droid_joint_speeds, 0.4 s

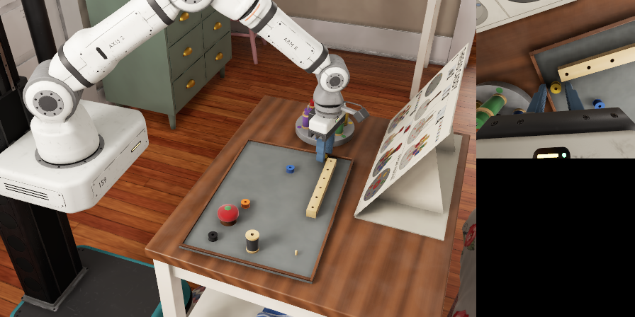R joints -24 50 82 0 48 36, 633 259 808, 0 0 -100, -22 -98 0, 33. Torso joints 451. Base. Camera 842 -811 1595, -31 74 -60, 93 36 -3

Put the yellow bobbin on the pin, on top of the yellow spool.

[0.00, 0.02, 0.00, 0.00, -0.01, 0.00, 0.70, 0.000, 0.000, 0.000, 0.000]
